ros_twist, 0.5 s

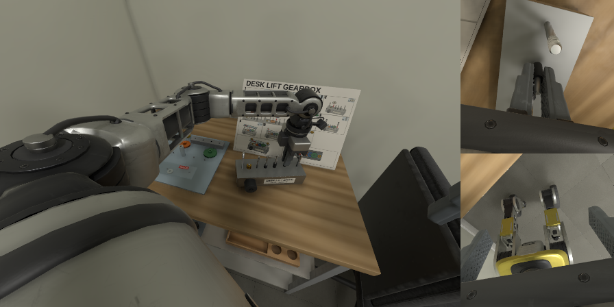R 300 -100 324, 0 0 -100, 0 -100 0, 110. L 504 188 84, 0 0 -100, -67 -74 0, 10. Base. Head 45 43. Camera 99 59 468, 52 52 -68, 71 -71 0

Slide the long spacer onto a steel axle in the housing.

right_twist: {linear: {x: 0.000, y: 0.000, z: 0.000}, angular: {x: 0.00, y: 0.00, z: 0.00}}
right_gripper: {position: 0.110}
left_twist: {linear: {x: 0.000, y: 0.000, z: -0.013}, angular: {x: 0.00, y: 0.00, z: 0.00}}
left_gripper: {position: 0.022}
cmd_vel: {linear: {x: 0.000, y: 0.000}, angular: {z: 0.000}}
head: {pan: 0.00, tilt: 0.00}
